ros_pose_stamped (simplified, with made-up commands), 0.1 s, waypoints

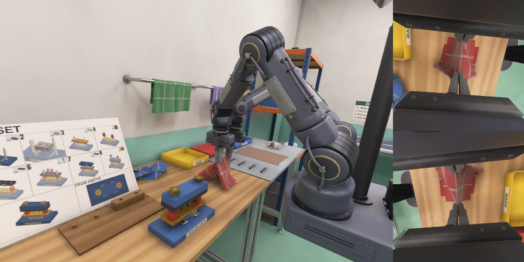R 454 -1 115, 1 11 -99, 100 1 1, 2. L 454 91 115, 1 -11 -99, -100 -2 -1, 3. Base. Camera 45 832 406, 58 -79 -20, -79 -60 9
right_pose: {position: {x: 0.4543, y: -0.0005, z: 0.1152}, orientation: {x: -0.701, y: -0.711, z: -0.044, w: 0.034}}
right_gripper: {position: 0.0023}
left_pose: {position: {x: 0.4541, y: 0.0913, z: 0.1147}, orientation: {x: 0.713, y: -0.699, z: 0.042, w: 0.034}}
left_gripper: {position: 0.0025}
base: {forward: 0.0000, left: 0.0000, turn_left: 0.000}

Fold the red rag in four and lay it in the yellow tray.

right_pose: {position: {x: 0.4664, y: -0.0018, z: 0.1424}, orientation: {x: -0.701, y: -0.711, z: -0.036, w: 0.042}}
right_gripper: {position: 0.0011}
left_pose: {position: {x: 0.4656, y: 0.0901, z: 0.1419}, orientation: {x: 0.713, y: -0.699, z: 0.039, w: 0.038}}
left_gripper: {position: 0.0004}
base: {forward: 0.0000, left: -0.0001, turn_left: 0.000}
